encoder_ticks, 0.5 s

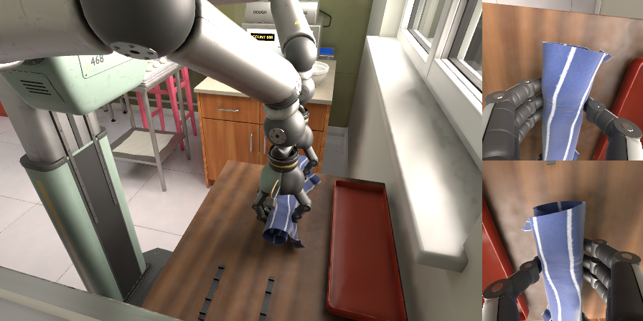R joints 101 10 -125 93 -53 9 -9, 519 -25 70, 1 6 -100, -100 -4 -2, 41, tips 0 -32 144, 23 28 146, 0 27 147, -23 29 147. L joints 99 30 -122 103 -58 1 -16, 512 147 68, 3 -6 -100, 100 6 2, 40, tips 0 32 145, 23 -27 146, 0 -25 147, -23 -28 147. Torso joints 763. Base. Camera 609 -531 557, -28 78 -55, 94 33 -2
3201,2160,626,3110,1450,2148,1946,41,0,-32,144,23,28,146,0,27,147,-23,29,147,3175,2390,664,3217,1387,2064,1868,40,0,32,145,23,-27,146,0,-25,147,-23,-28,147,763,0,0,2048

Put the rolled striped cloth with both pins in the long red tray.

3228,2170,634,3107,1437,2163,1934,25,0,-20,142,23,23,146,0,21,146,-23,22,145,3198,2379,680,3198,1367,2089,1866,25,0,20,143,23,-23,146,0,-19,145,-23,-20,145,763,0,0,2048
